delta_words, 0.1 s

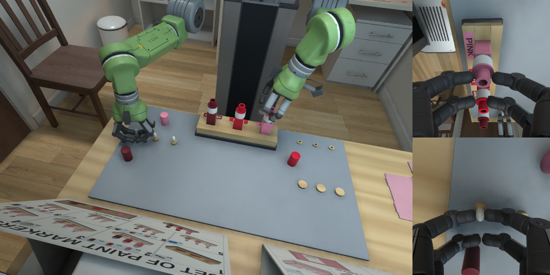R -191 566 477, 0 100 -8, 100 1 6, 7, tips 18 -12 130, 18 10 131, -18 8 129, -18 -9 129. L 188 456 506, -31 95 8, -25 0 -97, 21, tips 18 20 131, 18 -17 131, -18 -15 130, -18 15 130. Base. Camera 1326, 3 76 65, 100 -4 0

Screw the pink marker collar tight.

R right 0 close 4t500501499i500498500m500500500r500500500 L right 1 down 11 near 9 ccw 29 tipright 5 open 7t500502500i500495500m500494500r500506500 B500500500
